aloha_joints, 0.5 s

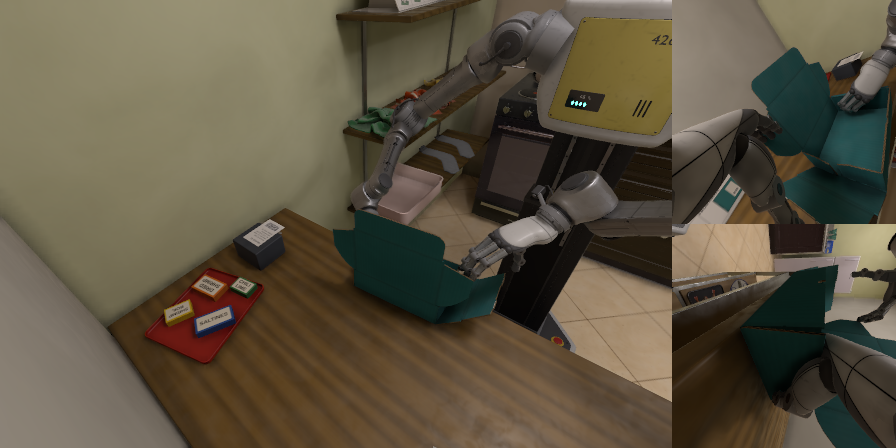R joints -4 49 -20 100 94 -27 -125, 551 -372 893, 82 0 -58, 0 100 0, 10, tips 16 38 134, 25 64 135, 7 62 135, -11 64 131. L joints 81 29 -122 123 -5 -69 121, 482 -66 1042, 22 -14 -97, -81 52 -26, 104, tips 8 19 128, 25 -121 130, 6 -121 131, -11 -122 127. Torso joints 930. Base. Camera 1059 24 1599, -56 -54 -63, -65 75 -7
[1.419, 0.507, -2.124, 2.146, -0.088, -1.208, 2.115, 1.00, 0.008, 0.019, 0.128, 0.025, -0.121, 0.130, 0.006, -0.121, 0.131, -0.011, -0.122, 0.127, -0.064, 0.863, -0.344, 1.750, 1.649, -0.470, -2.175, 0.09, 0.016, 0.038, 0.134, 0.025, 0.064, 0.135, 0.007, 0.062, 0.135, -0.011, 0.064, 0.131, 0.930, 0.000, 0.000, 0.000]

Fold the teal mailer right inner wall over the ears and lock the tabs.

[1.419, 0.504, -2.123, 2.143, -0.086, -1.207, 2.114, 1.00, 0.008, 0.019, 0.128, 0.025, -0.121, 0.130, 0.006, -0.121, 0.131, -0.011, -0.121, 0.127, -0.062, 0.843, -0.335, 1.720, 1.681, -0.483, -2.229, 0.06, 0.016, 0.041, 0.133, 0.025, 0.064, 0.134, 0.007, 0.061, 0.135, -0.011, 0.063, 0.131, 0.930, 0.000, 0.000, 0.000]
